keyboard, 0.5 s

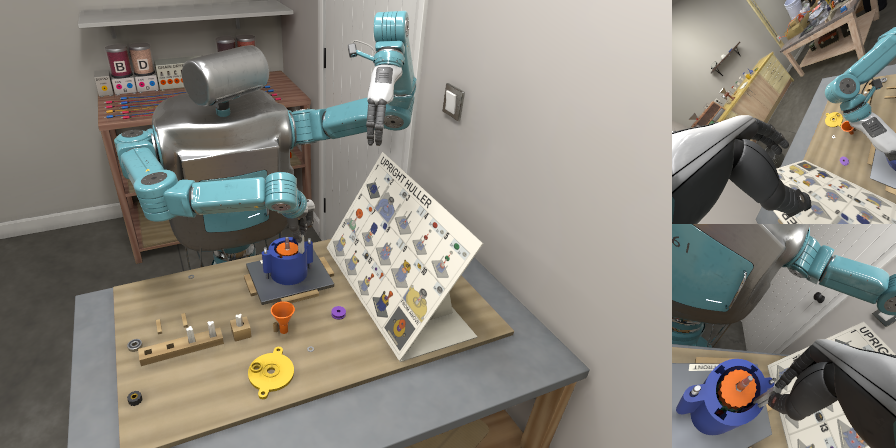R -77 715 1025, 2 100 5, 41 -6 91, 2, tips 16 34 124, 16 57 126, 7 45 63. L 94 432 1020, 0 100 0, 14 0 99, 68, tips 15 -5 124, 23 -88 126, 7 -88 125. Base. Camera 881, 1 55 83, 100 -1 0

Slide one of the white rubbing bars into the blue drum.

R> f13 x2
